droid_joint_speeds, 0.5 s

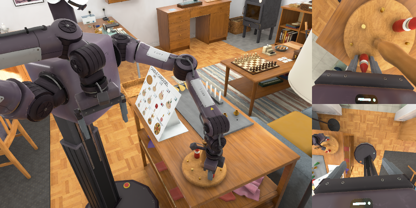R joints 163 47 -116 138 -75 54 -153, 292 -165 1242, 0 0 -100, -50 -87 0, 110. L joints 75 15 -109 58 -63 -1 135, 546 118 817, -1 0 -100, 1 100 0, 35. Torso joints 815. Base. Camera 690 -514 1651, -43 70 -57, 88 47 -9

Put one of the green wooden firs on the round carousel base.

[0.01, 0.00, 0.00, 0.00, 0.00, 0.01, 0.00, 0.00, 0.12, 0.07, 0.00, 0.17, -0.06, 0.02, 0.09, 0.65, -0.001, 0.000, 0.000, 0.000]
